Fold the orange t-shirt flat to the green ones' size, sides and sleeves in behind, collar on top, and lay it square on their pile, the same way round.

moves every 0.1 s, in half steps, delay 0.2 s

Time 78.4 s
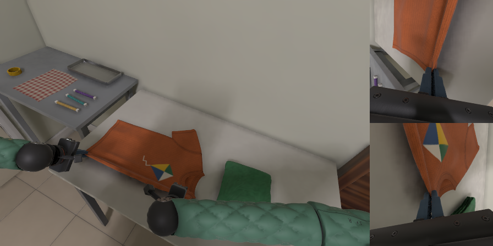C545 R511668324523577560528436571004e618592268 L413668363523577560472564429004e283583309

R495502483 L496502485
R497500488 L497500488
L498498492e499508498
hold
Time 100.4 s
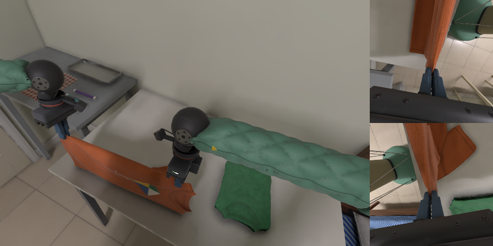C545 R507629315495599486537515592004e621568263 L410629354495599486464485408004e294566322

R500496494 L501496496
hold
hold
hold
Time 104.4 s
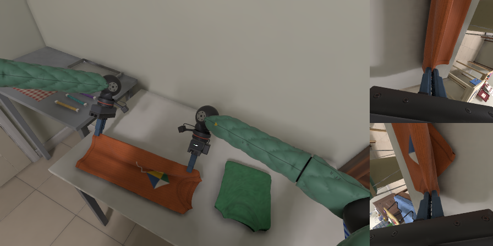C545 R519661345476577441529564571004e609594279 L421661383477577441472436428004e333573353

R510520522496500501500 L510518522
R510520520 L512520520499500502500
R509518516 L509516516
R508514512 L508512512
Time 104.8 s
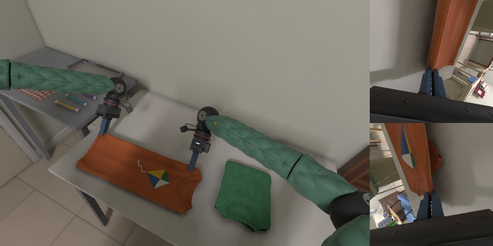C545 R521666350475573437528568568004e605597282 L423666388476574437473432432004e339576356

R505508509 L504508507e530508512
R504502505 L503504503
R502500501
hold
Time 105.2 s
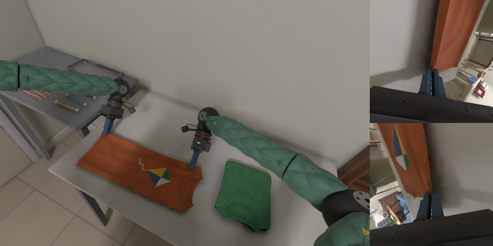C545 R522669353475573437527568568004e603599284 L425669391475573437474432432004e343578358

hold
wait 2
R501500498 L502498499
R501500498500500500510 L502500499500500500510
R501500498 L502500499
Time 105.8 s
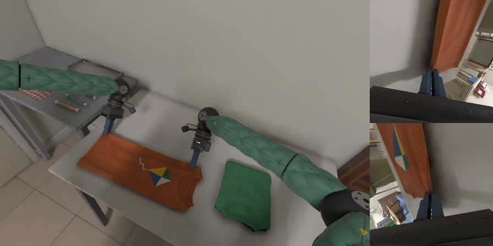C545 R523670354475573437528568568004e603600284 L425670392475573437474432431004e343578358

R499500498 L499500498
hold
R501498498500500500510 L501498498500500500510
L501496498
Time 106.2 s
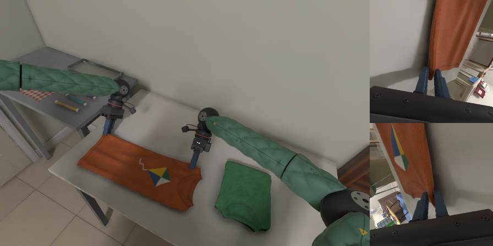C545 R523670354475573437528568568014e603600284 L425670392475573437474432431014e344578358

hold
R500496500
R500494500 L502494499
R503492503 L503490503
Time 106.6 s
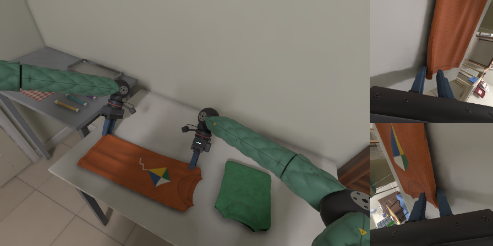C545 R523670354475573437528568568024e603600284 L425670392475573437473432432024e344578358

R506488507 L504486507
R508484512e482496517 L508482512502500499500
R507480517504500499500e484488517 L509480516504500499500
R507474519508500498500 L509474518506500498500
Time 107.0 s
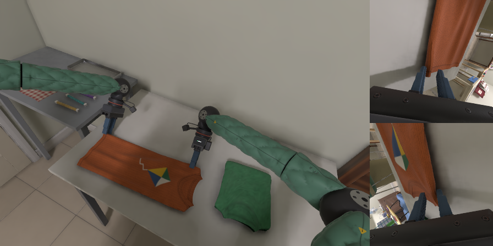C545 R523669355475573437528568568024e603600285 L426669394475573437474432432024e344578359

R509472518510500497504 L507472519509500495504
R511466516514500496500 L509464516513500494500
R508464514515500494508 L508462512515498494508
R501466510512510491500 L506466498516490498500
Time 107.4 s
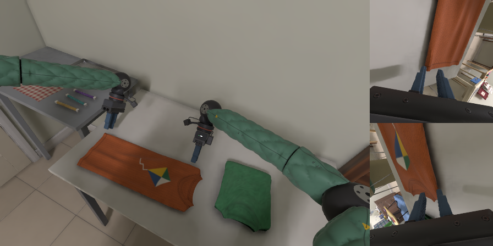C545 R525664360476577441529564571024e602596286 L427664398477577441472436428024e345576359

R492472508508520490504 L505470486513480503504
R489470507507528488500 L504470476512472505500e485482492
R486468508506534486504 L507466471514466506504e481484491
R484468509506536486500 L509464466516464506500e476486488
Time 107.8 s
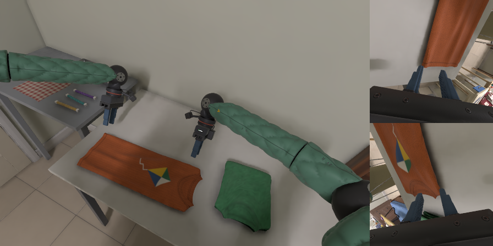C545 R524658362477583449539556573036e604590285 L428658397483583447479444420036e340572356

R480470510506536486504 L510470460514464506504e478486487
R476482511506536486500 L511480456514464506500
R472486512506536486504 L514488453514464506504
R468492511506534486500 L516492446514464506500
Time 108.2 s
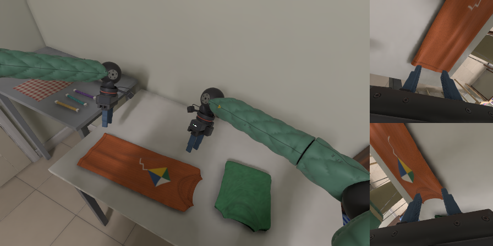C545 R520652365474588459563547562044e606585283 L430652390491588453504453412044e332567352

R465496509506534486504 L518496437514466506504
R461498509508536483500 L518498431514464506500
R459498509508536483504 L522498428514464506504e490492492
R455498508506536486500 L523498425514464505500e490490492
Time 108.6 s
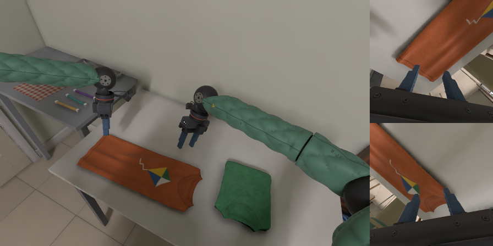C545 R514652367475592470581537545052e604581285 L433651379498592461528464411052e325565348

R455500508506534486504 L525498425516466504504e492490494
R457500508508534485500 L526500429514466506500e500494500
R455500508508536485500 L529500430514464506500e507492504
R458500507506534486500 L529500438514466506500e517490510
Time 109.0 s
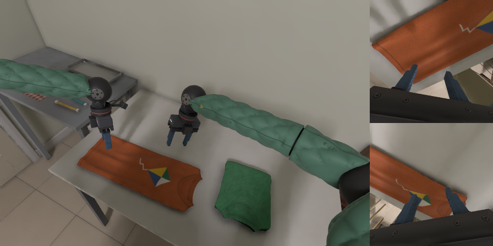C545 R504652370479596480594525524060e601576288 L438652364503596472552475418060e320563345

R458502505506534486500 L530500444514466506500e525488514
R458500505506536486500 L532500452514464506500e536486519
R461502502508536485500 L535502459514464506500
R463506502508534485500 L534506466514464506500
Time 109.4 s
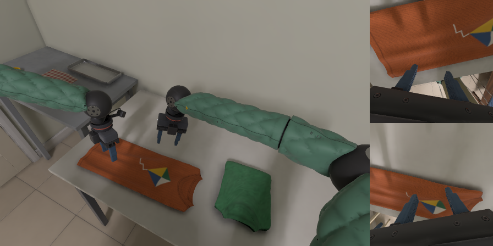C545 R495653372486598489599514500060e595571293 L444653352504598483572485432060e322560345

R465512501506534486500 L533512468514466506500
R463518500505530486500e449488535 L533518470514470505500
R464522497505526488500e453494532 L534522472511474503500
R466522497506520492500 L534524474509480504500
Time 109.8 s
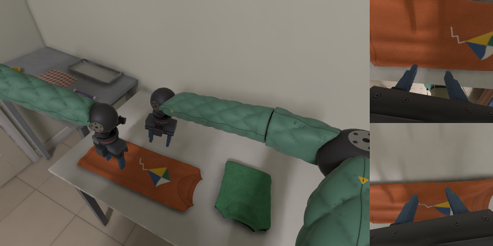C545 R487655372494600497597505476060e587566298 L451655345502600494587496451060e330557349

R468524496503514495500 L532524475507486502500
R474522495501508498500 L528522480504492501500
R476520494 L523520485
R482516495 L519516486
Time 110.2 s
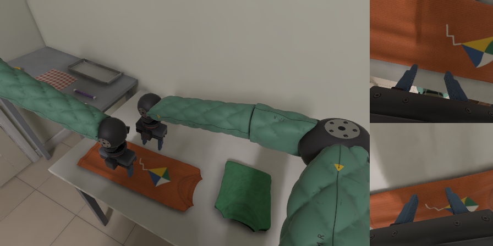C545 R480661372500600499593500464060e579565303 L458661340500600500593500463060e341557355

R484512496 L516512489e526508512
R488510495 L512508492
R493506496 L511506495
hold
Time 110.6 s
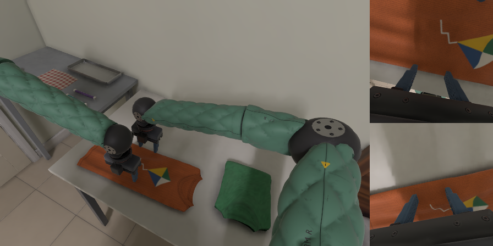C545 R476664372500600500593500463060e576567306 L461664339500600500593500464060e347558358

hold
hold
R501504496 L499504498
R501512496 L501512498
R501518496 L501518498
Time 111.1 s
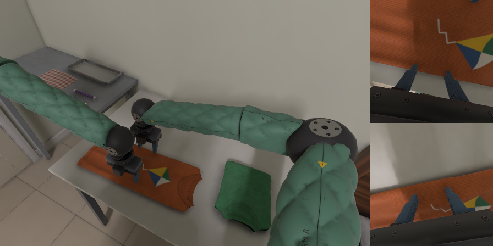C545 R475665372500600500593500463060e575568306 L462665338500600500593500464060e349559359

R499520496 L501522498
R499520496 L499522498
R499520496 L499520496
R501518498 L501516496
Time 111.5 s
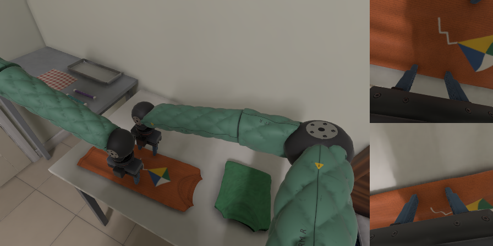C545 R475669371500600500593500463060e575570307 L462669338500600500593500464060e350561359

R501516498 L501516498
R501512498 L501512498e512506505
R501506498 L501508498e507504504
R501502498
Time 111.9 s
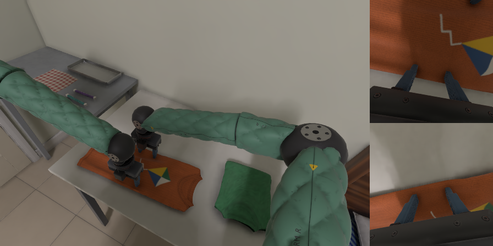C545 R475674371500600500593500463060e574573307 L462674338500600500593500464060e351564360

R501502498500500500495 L501502498500500500496
R503502497 L503502497
R505502496500500500490 L505502495500500500495
R507502496 L507502494
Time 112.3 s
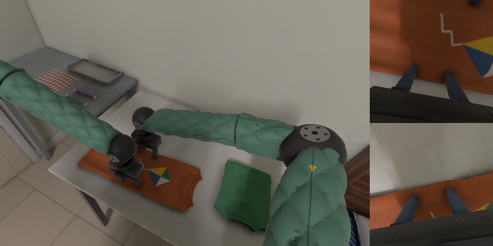C545 R475674371500600500593500463060e574573307 L462674338500600501593500464056e352564360

R507502496500500500495 L507500494500500500494
R509502494 L507502496
R509502494500500500495 L507502496498500501495
R509502495 L507500494
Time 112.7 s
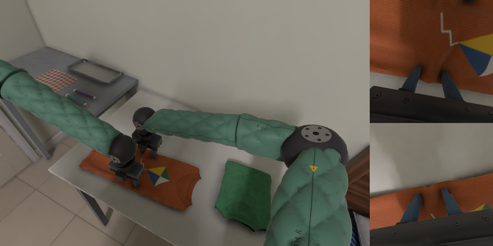C545 R476674371500600500593500463045e575573307 L463674338500600501593500464045e353564361

R507502496500500500495 L507502494500500500495
R507502494 L507502496
R507502494499500498495 L507500496500500500495
R507502494 L507502496
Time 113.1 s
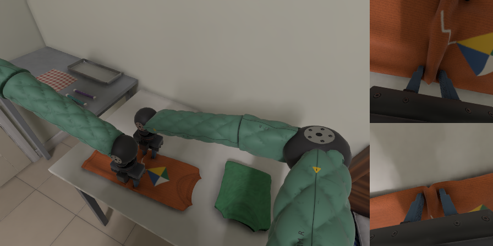C545 R477674370500600500593500463035e576573306 L464674337500600500593500464035e354564361

R507502494500500500495 L507502496500500500495
R509502494 L507500496
R509502494500500500495 L507502496500500500495
R507502496 L507502494
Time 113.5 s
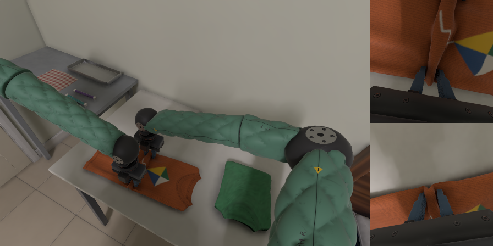C545 R478674370500600500593500463026e577573306 L465674337500600500593500464026e355564362

R507502496500500500494 L507502494500500500495
R507502496 L507502496
R509502494500500500494 L507502496500500500493
R509502494 L507502496
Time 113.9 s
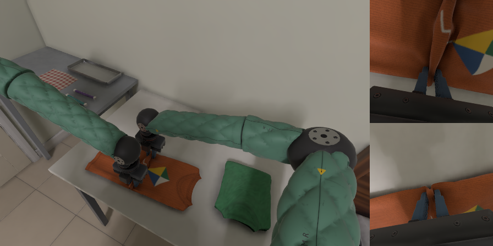C545 R479674369500600500593500463016e578573305 L466674336500600500593500464016e357564362

R509502495500500500497 L507502494
R507502496 L507502494
L503502497
hold
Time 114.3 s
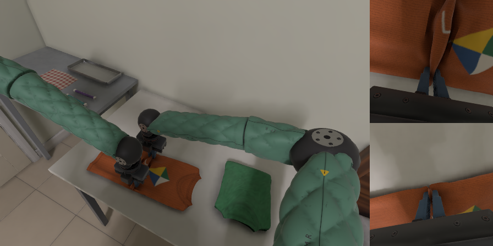C545 R481674369500600500593500464007e579573304 L468674336500600500593500464010e358564362

L499502498500500500495
L501502498500500500495
L501502498500500500495
hold
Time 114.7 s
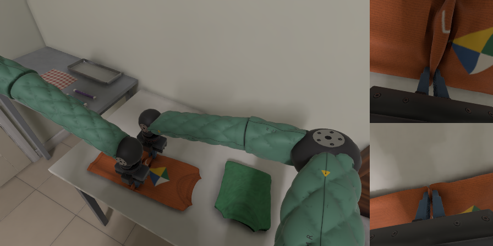C545 R481674369499600500593500464007e579573304 L468674336500600500593500464008e358564363

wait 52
R505498496 L501498498
R505494496 L503494497
R507488494 L505488496
R509482494 L507482494
R511474493e503488497 L511474493
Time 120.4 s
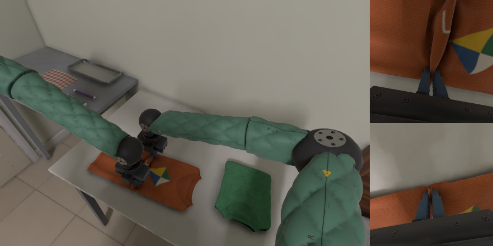C545 R481674369500600499593500463007e580573304 L469674336500600500593500464008e359564363

R512468492 L514468492
R516462491 L518462491e515480502
R522458490 L520458488e519478501
R526454489 L523456487e523478502
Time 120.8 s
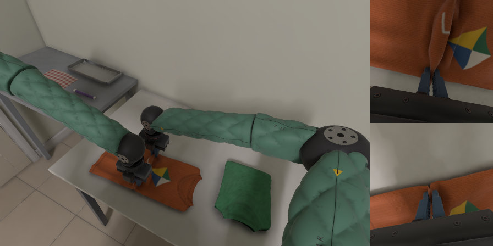C545 R484669368500600500593500464007e582569302 L471669335500600500593500464008e360562363

R526454489 L527454486
R530454488 L531454485
R533454485 L533454485
R535454484 L535456484
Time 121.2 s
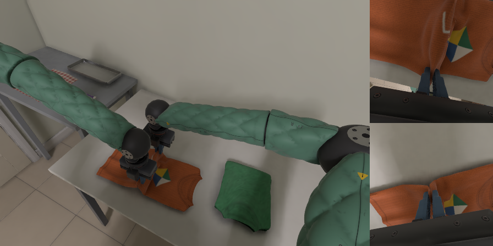C545 R489660366500600500593500464007e586564299 L476660333500600500593500464008e363556363

R537454484 L537456484
R537456484 L538456481
R539456483 L538456481e540478502
R539454483 L539454483
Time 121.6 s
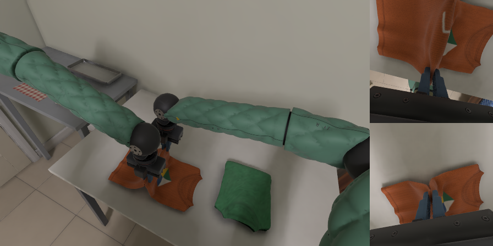C545 R496651363500600500593500463007e593559293 L483651330500600500593500464008e370551363

R538454481 L539454483
R536454482 L536454482
R537452484e522480473 L537454484
R535454484499502498500 L535454484
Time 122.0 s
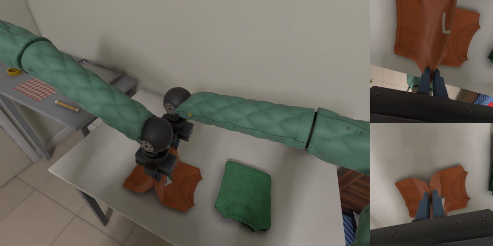C545 R504642360500600500593500464007e600554286 L491642326500600500593500464008e377546363

R535454484 L535454484
R535454484 L533454485500502500500
R537450484 L535452484e534478495
R535450484500502500500 L535450484
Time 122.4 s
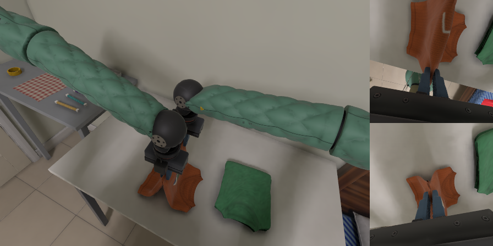C545 R512633357500600500593500463007e605549279 L499633324500600500593500464008e384541362

R535450484 L533450483502502499500
R533452485500502500500 L531454483
R535454484500502500500 L531454485500502500500
R535454484500504500500 L532456487500504500500
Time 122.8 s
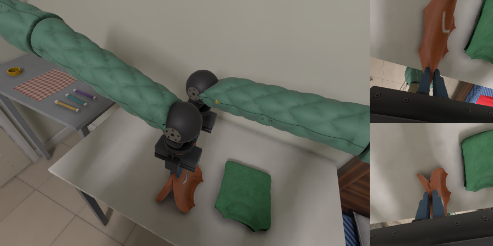C545 R520623354500600500592500462007e610545271 L506623321500600501593500462008e391534360

R535456484500506500500e515488473 L531456485500506500500
R536456482500508500500e515486471 L529456486500508500500
R538458479500512500500 L525456487500512500500
R539460477499518498500 L520460488500518500500
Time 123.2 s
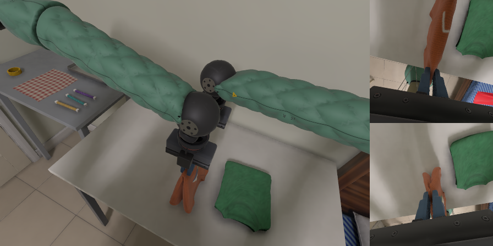C545 R527614351500600500591500459007e615541263 L513614318500600500591500459008e397530359

R539460477499520498500 L515464488500520500500
R537464477500522500500 L514466490499522498500e516498498
R532470479500520500500 L511470493500520500500
R526476481500518500500 L509474494500518500500
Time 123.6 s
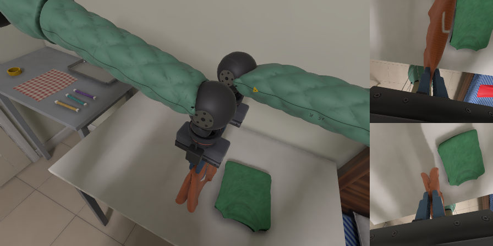C545 R536606346500600500585500448007e619538254 L518606316500600500586500448008e401528358

R519482485500514500500 L507482494500514500500
R512486491498510499500 L503488497500510500500
R507488494498506499500 L501490498500508500500
R501492496
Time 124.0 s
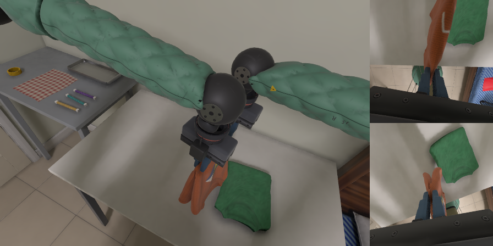C545 R542602343500600500578500438007e623537247 L520602315500600500579500439008e403526357

hold
hold
hold
hold
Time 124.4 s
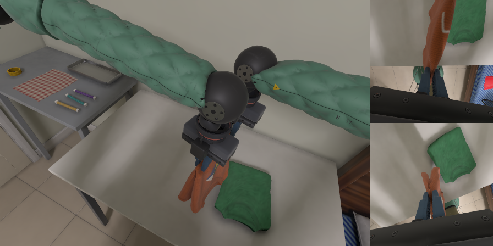C545 R543601342500600499577499437007e623537246 L520601314500600500577500437008e404526357

hold
R494498500 L494498500
hold
hold
R496496499502502499500
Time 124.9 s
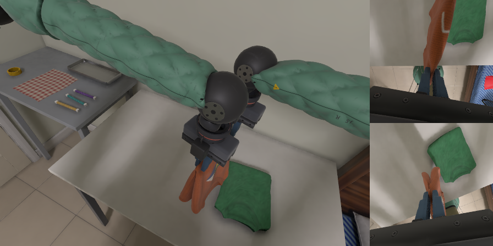C545 R542602342500600499577499437007e623537246 L520602314500600500577500437008e403526357

R498496499 L498496499
R498496499500500500500
hold
hold
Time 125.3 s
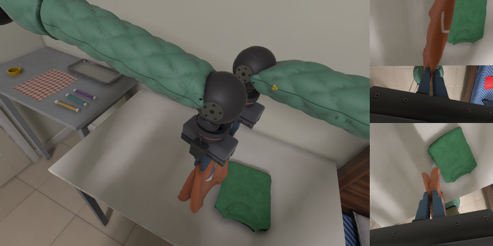C545 R542602342500600500577500436007e623537246 L520602315500600500577500437008e403526357

hold
hold
hold
hold
